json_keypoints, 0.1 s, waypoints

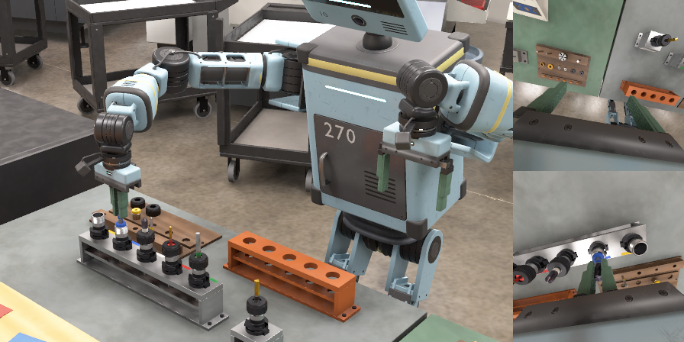R 564 -341 177, -1 -1 -100, -1 -100 1, 11. L 457 357 401, -1 -1 -100, 0 -100 1, 110. Base. Camera 1644 998 1021, -70 -59 -40, -65 76 0
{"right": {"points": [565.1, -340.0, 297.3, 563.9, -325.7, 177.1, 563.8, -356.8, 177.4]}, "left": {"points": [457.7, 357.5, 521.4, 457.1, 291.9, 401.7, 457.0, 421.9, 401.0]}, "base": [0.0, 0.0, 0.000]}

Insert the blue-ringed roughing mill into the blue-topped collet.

{"right": {"points": [564.0, -341.0, 293.0, 564.1, -316.2, 172.9, 563.9, -366.3, 173.0]}, "left": {"points": [457.4, 356.9, 521.7, 457.3, 291.8, 401.8, 457.2, 421.8, 401.7]}, "base": [-0.2, 0.0, 0.000]}
